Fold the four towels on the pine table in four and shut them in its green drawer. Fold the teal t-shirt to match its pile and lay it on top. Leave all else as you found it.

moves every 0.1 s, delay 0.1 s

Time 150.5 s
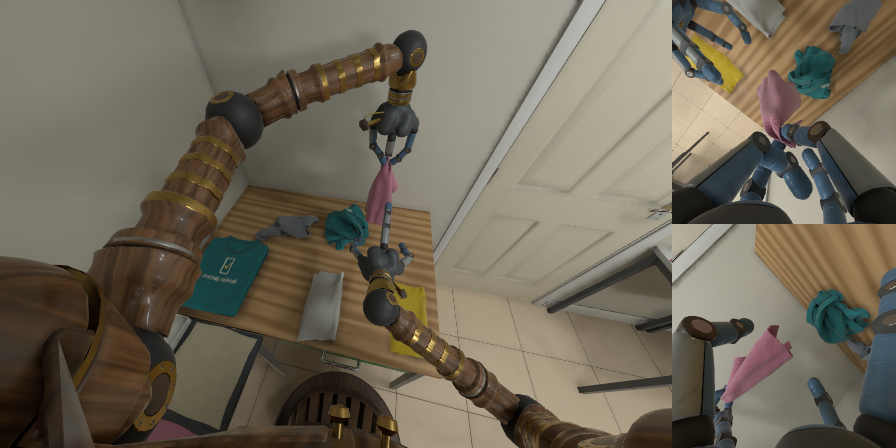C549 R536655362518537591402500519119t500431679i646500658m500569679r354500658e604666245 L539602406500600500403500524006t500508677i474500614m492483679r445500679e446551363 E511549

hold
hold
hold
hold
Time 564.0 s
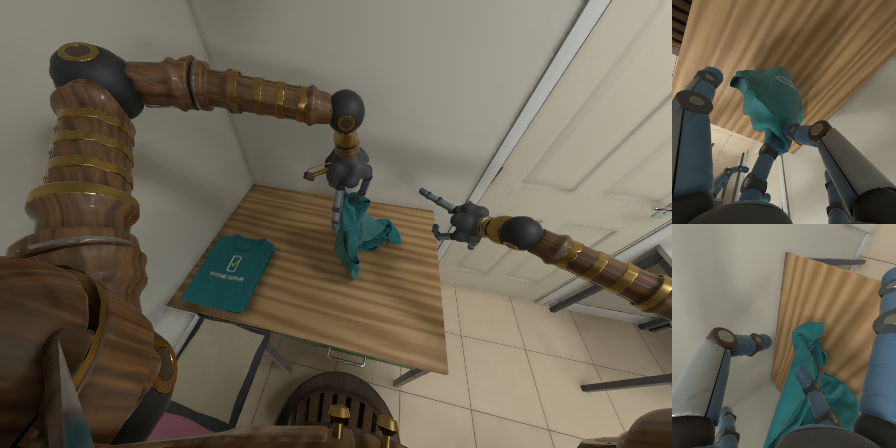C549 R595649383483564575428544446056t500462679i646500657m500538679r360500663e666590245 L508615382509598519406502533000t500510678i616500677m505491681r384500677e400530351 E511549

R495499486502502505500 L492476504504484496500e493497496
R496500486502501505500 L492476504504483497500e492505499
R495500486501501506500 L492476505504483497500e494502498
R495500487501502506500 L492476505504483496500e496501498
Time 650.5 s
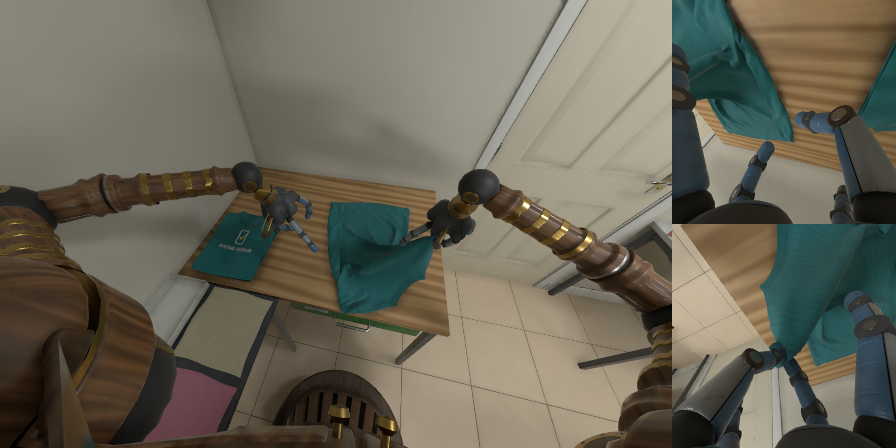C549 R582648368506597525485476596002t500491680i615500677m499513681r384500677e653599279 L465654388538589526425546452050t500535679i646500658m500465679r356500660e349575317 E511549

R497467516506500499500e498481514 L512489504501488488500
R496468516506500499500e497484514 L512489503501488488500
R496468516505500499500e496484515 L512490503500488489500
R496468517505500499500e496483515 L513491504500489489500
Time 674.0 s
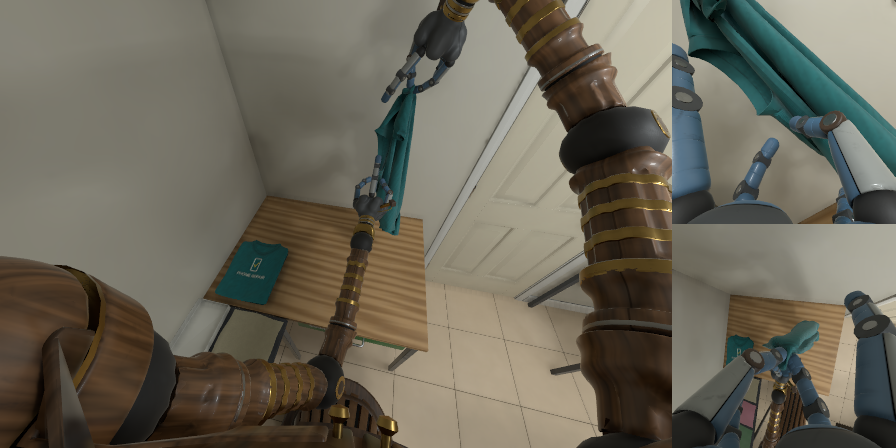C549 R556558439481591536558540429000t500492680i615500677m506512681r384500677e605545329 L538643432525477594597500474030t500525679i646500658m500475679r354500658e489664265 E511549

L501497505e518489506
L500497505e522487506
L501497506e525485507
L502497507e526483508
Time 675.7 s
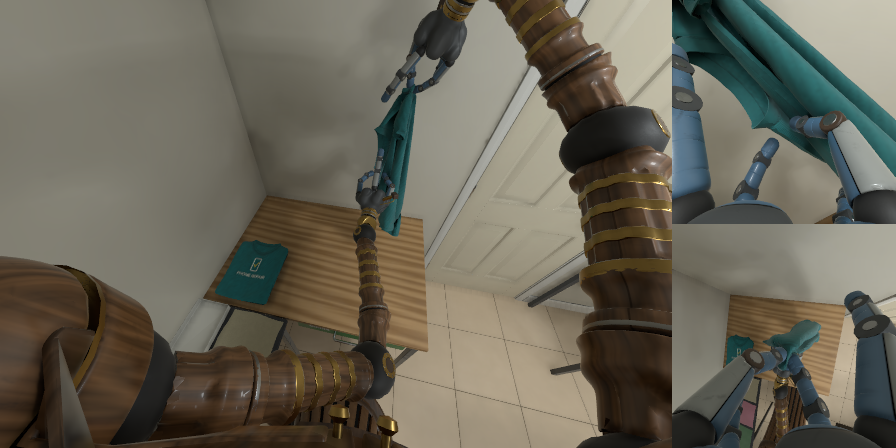C549 R556558438481591536558540429000t500492680i615500677m506512681r384500677e604545328 L541642438526478594596500474030t500525679i645500658m500475679r354500658e515646268 E511549

hold
hold
hold
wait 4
R500498496 L500498498500501500500
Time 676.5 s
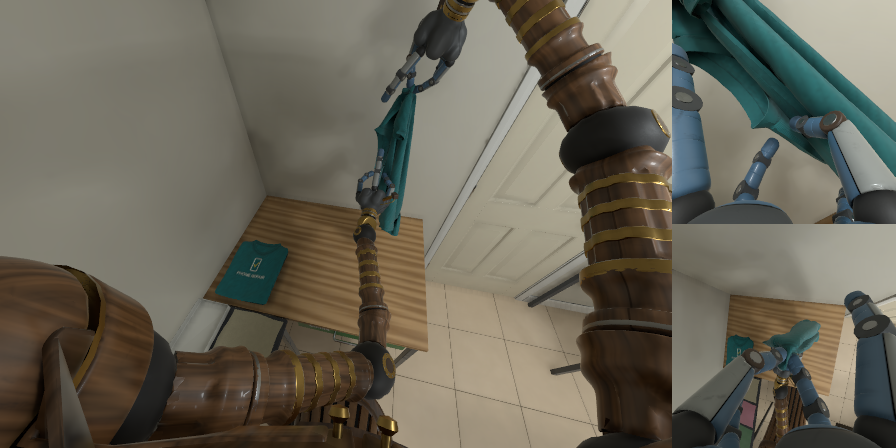C549 R556558438481591536558540429000t500492680i615500677m506512681r384500677e604545329 L541642438526478594596500474030t500525679i645500658m500475679r354500658e515646268 E511549

R503498494 L501498497500502500500
R506499493 L503499494500503500500
R508499492 L506499492500504500500
R509498491 L507499492500505500500
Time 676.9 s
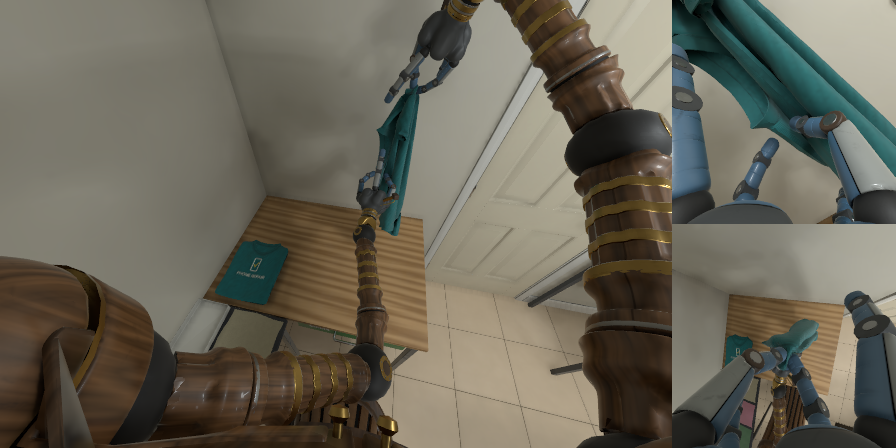C549 R559558436481591537558540429000t500492680i615500677m506512681r384500677e608546327 L543642437529478593595500470030t500525679i645500658m500475679r354500658e513648267 E511549

R509498490 L507499492500505500500
R508499491499500500500 L506499492500505500500
R508499491 L506499492501505500500
R508498491 L506499493501505499500
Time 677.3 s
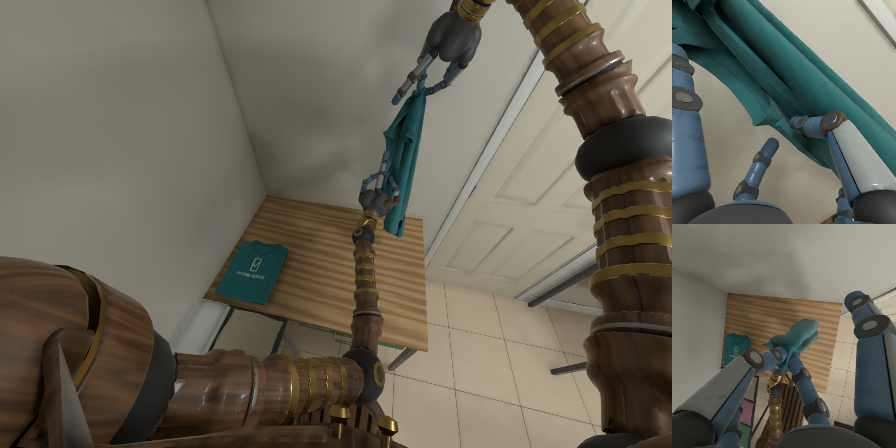C549 R564558433481591536558540429000t500492680i615500677m506512681r384500677e612548325 L547642434536478590593500463030t500525679i645500658m500475679r354500658e509651266 E511549

R509498491e508500495 L506499493500505499500
R509499491 L506499492500504500500
R509499491 L506499492500504500500
R508499491 L507499492500505500500
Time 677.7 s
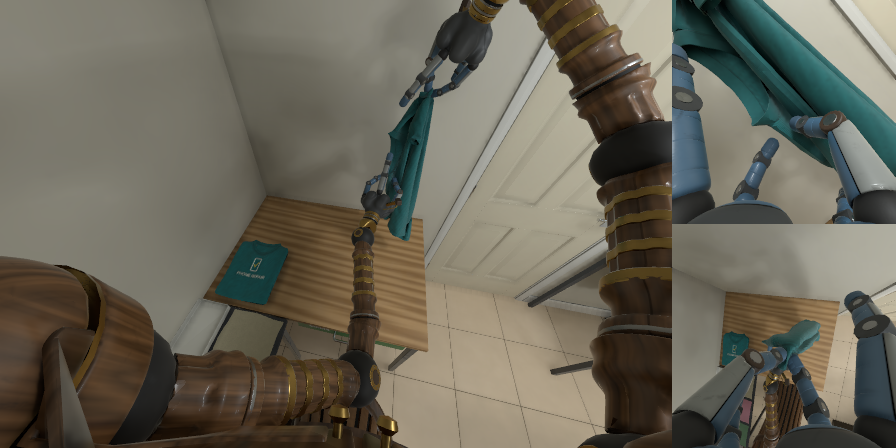C549 R569558430481591536558540429000t500492680i615500677m506512681r384500677e617548322 L551642431542477588590499457030t500525679i645500658m500475679r354500658e507653265 E511549

R508499491 L507499493500505500500
R509499491 L508499494500505500500e503497505
R509498491 L509499494500505500500e507493505
R509498491 L509499494500505500500e508493505
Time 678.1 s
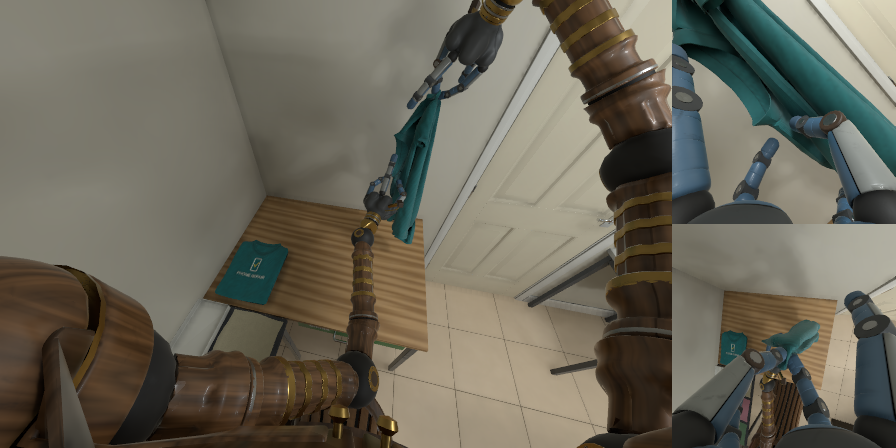C549 R573558426481591536558540429000t500492680i615500677m506512681r384500677e621550320 L555642428549478585587499450030t500525679i645500658m500475679r354500658e507653264 E511549

R509498491 L509499495500505500500e507493506
R508498491 L509498495500504500500
R508498491 L509498494500504500500
R508499491 L508499494500505500500e503497506
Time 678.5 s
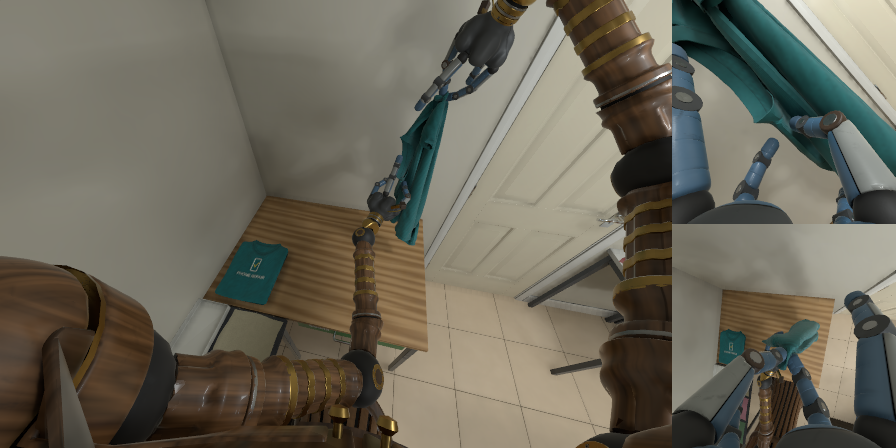C549 R578558423481591536558540429000t500492680i615500677m506512681r384500677e625551317 L560642426554478581583499445030t500525679i645500658m500475679r354500658e509652265 E511549

R508499492 L508499495501505500500e506494507
R506499493 L507499496501504500500e508492507
R504499495 L504498497500503500500e508492506
R501499497 L501498497
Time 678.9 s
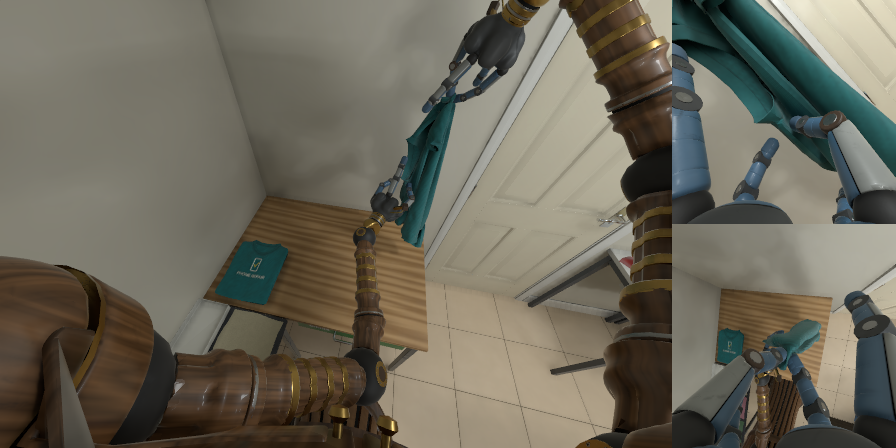C549 R581558421481591536558540429000t500492680i615500677m506512681r384500677e627552315 L564642425559477578580500440030t500525679i645500658m500475679r354500658e511649266 E511549

R499498498
hold
R497498498 L498499499
hold
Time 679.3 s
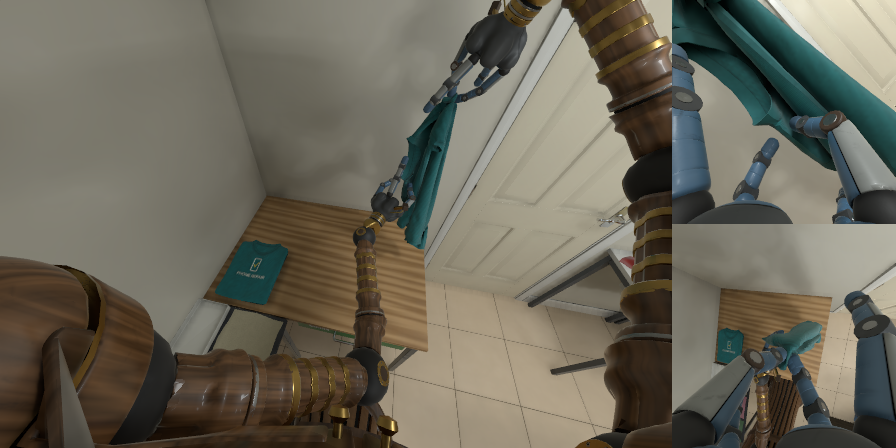C549 R581558421481591536558540429000t500492680i615500677m506512681r384500677e627552315 L564642425559477577580500439030t500525679i645500658m500475679r354500658e512649266 E511549

hold
hold
hold
hold
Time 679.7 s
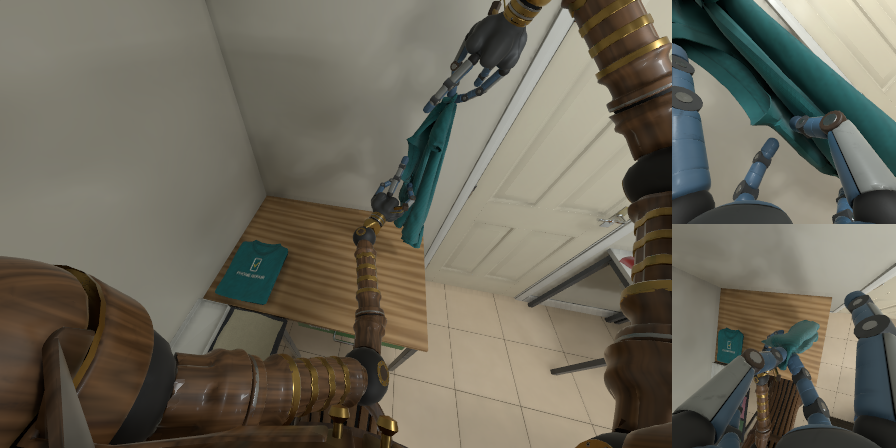C549 R582558421481591536558540429000t500492680i615500677m506512681r384500677e627552315 L564642425559477577579500439030t500525679i645500658m500475679r354500658e512649266 E511549

hold
hold
hold
hold
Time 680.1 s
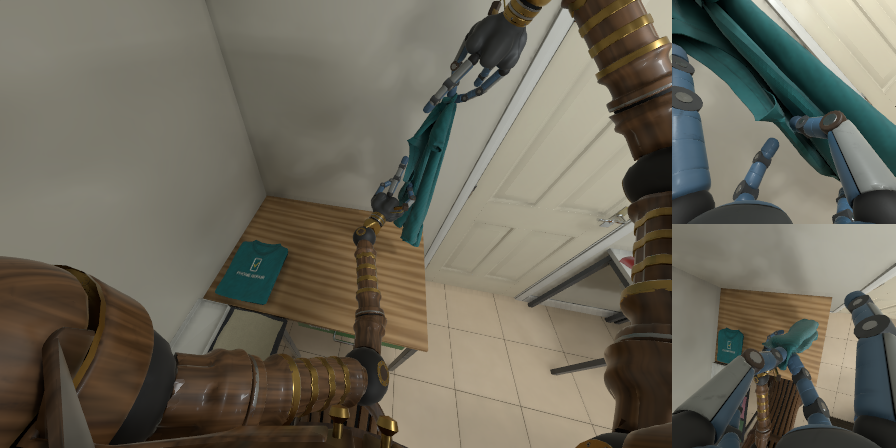C549 R581558421481591536558540429000t500492680i615500677m506512681r384500677e627552315 L564642425559477577579500439030t500525679i645500658m500475679r354500658e512649266 E511549

hold
hold
hold
hold
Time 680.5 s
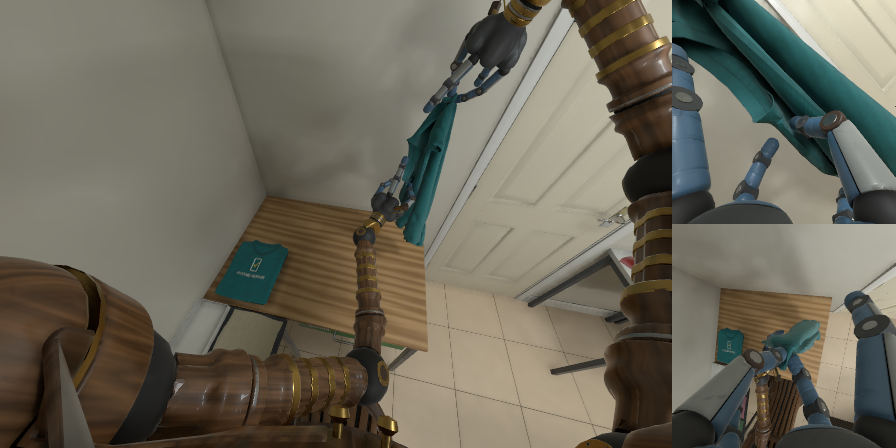C549 R582558421481591536558540429000t500492680i615500677m506512681r384500677e627552315 L564642425559477577579500439030t500525679i645500658m500475679r354500658e512649266 E511549

hold
hold
hold
hold
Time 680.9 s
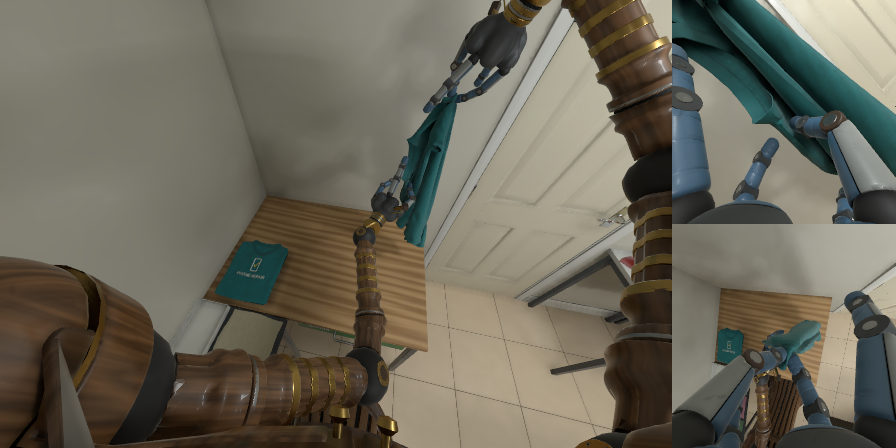C549 R581558421481591536558540429000t500492680i615500677m506512681r384500677e627552315 L564642425559477577579500439030t500525679i645500658m500475679r354500658e512649266 E511549

hold
hold
hold
hold
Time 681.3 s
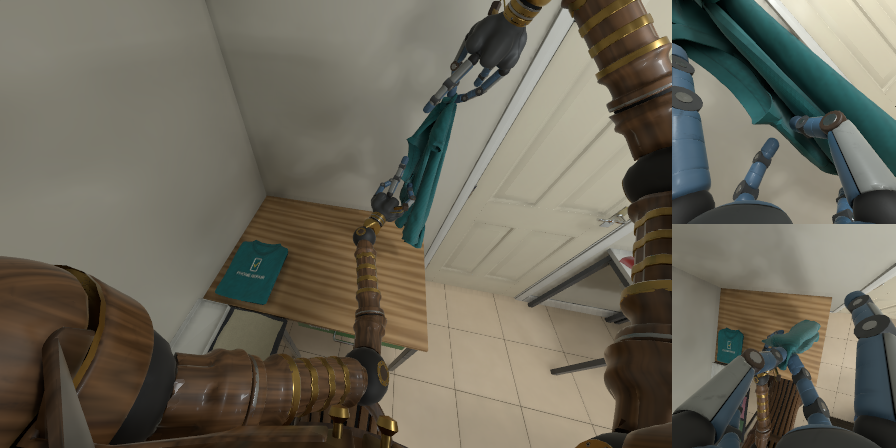C549 R581558421481591536558540429000t500492680i615500677m506512681r384500677e627552315 L564642425559477577579500439030t500525679i645500658m500475679r354500658e512649266 E511549

hold
hold
hold
hold
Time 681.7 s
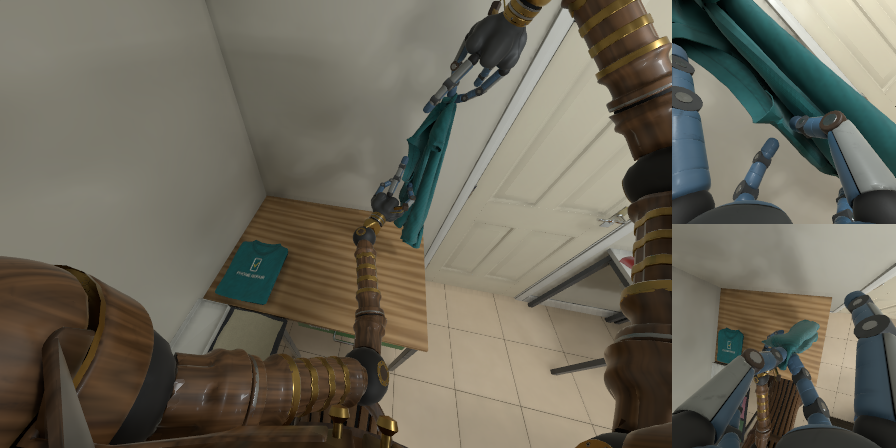C549 R581558421481591536558540429000t500492680i615500677m506512681r384500677e627552315 L564642425559477577579500439030t500525679i645500658m500475679r354500658e512649266 E511549

hold
hold
hold
hold
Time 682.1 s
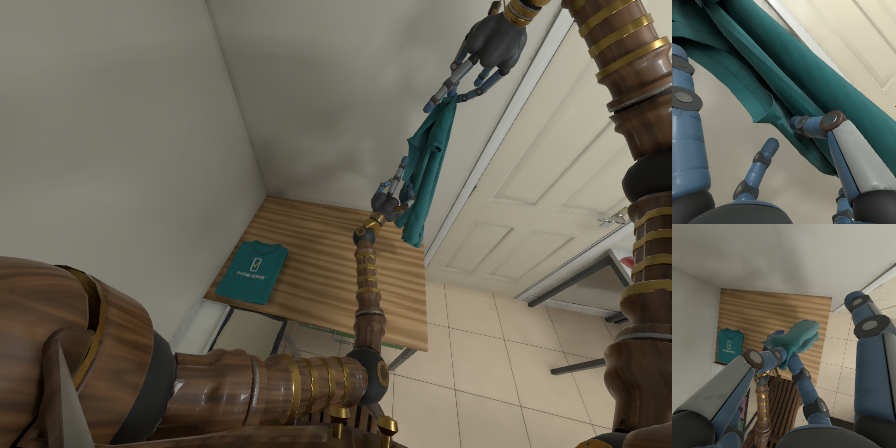C549 R581558421481591536558540429000t500492680i615500677m506512681r384500677e627552315 L564642425559477577579500439030t500525679i645500658m500475679r354500658e512649266 E511549

hold
hold
hold
hold
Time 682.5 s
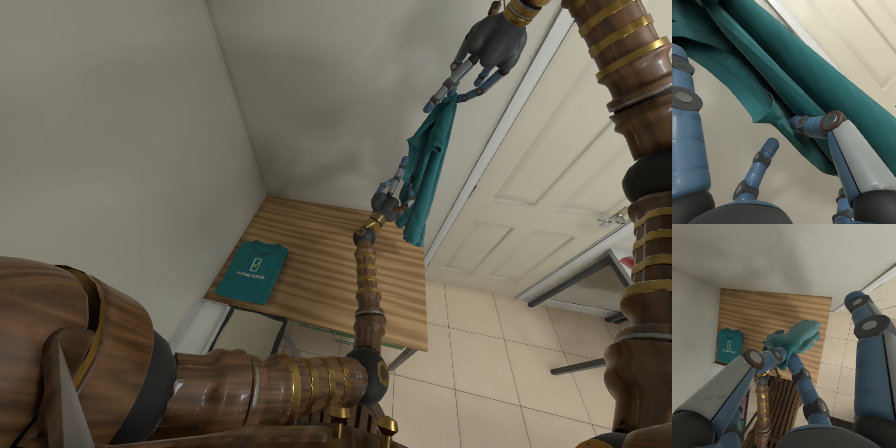C549 R581558421481591536558540429000t500492680i615500677m506512681r384500677e627552315 L564642425559477577579500439030t500525679i645500658m500475679r354500658e512649266 E511549

hold
hold
hold
hold
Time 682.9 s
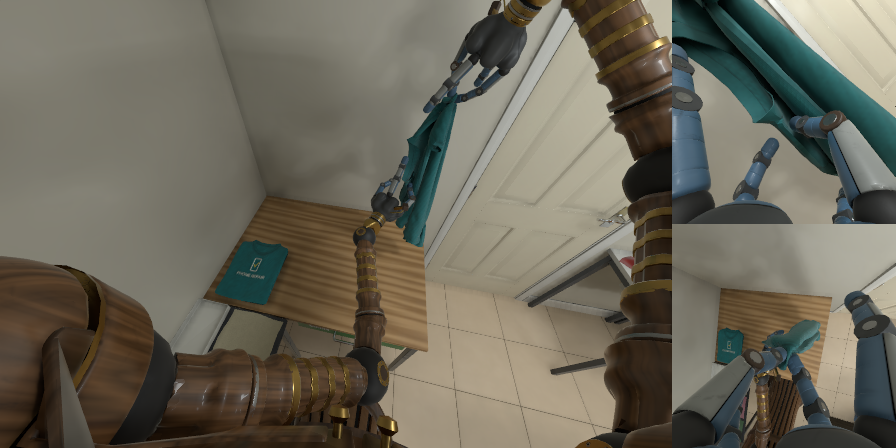C549 R581558421481591536558540429000t500492680i615500677m506512681r384500677e627552315 L564642425559477577579500439030t500525679i645500658m500475679r354500658e512649266 E511549

hold
hold
hold
hold
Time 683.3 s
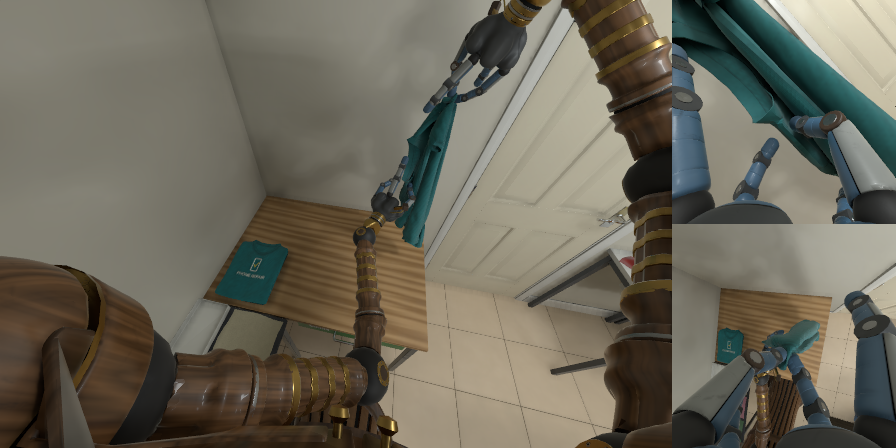C549 R581558421481591536558540429000t500492680i615500677m506512681r384500677e627552315 L564642425559477577579500439030t500525679i645500658m500475679r354500658e512649266 E511549

hold
hold
hold
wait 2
L498501499
